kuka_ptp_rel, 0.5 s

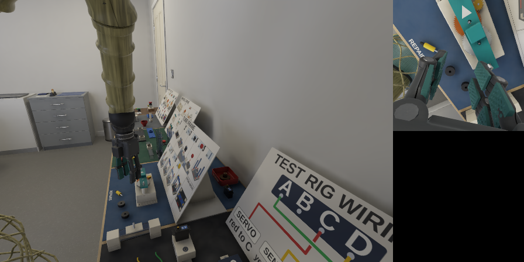R joints 131 29 23 130 -83 -37 50, 548 -191 114, -1 -1 -100, 43 -90 0, 46. Torso joints 709. Camera 356 -850 520, 58 74 -34, 79 -61 1

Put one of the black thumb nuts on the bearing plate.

PTP_REL {A1 -3.53, A2 -0.48, A3 -3.55, A4 3.72, A5 -14.28, A6 3.65, A7 -27.84}
